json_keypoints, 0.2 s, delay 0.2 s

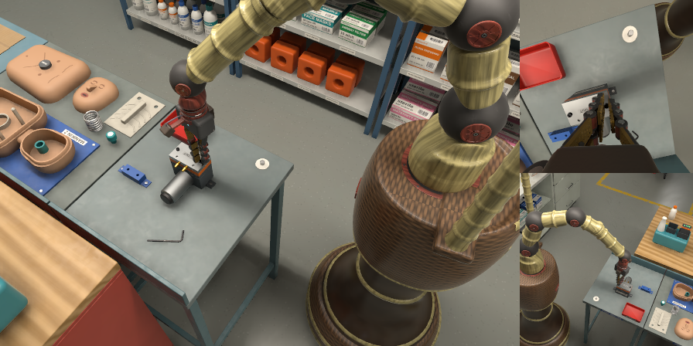R 622 129 116, 0 0 -100, -92 40 0, 8. Base. Camera 198 716 1017, 23 -54 -81, -92 -39 -1
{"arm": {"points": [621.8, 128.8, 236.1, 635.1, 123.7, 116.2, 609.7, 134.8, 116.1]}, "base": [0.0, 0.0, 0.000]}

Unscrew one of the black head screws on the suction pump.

{"arm": {"points": [626.8, 130.1, 236.3, 638.8, 136.4, 116.4, 616.5, 124.4, 116.2]}, "base": [-0.1, 0.0, 0.000]}
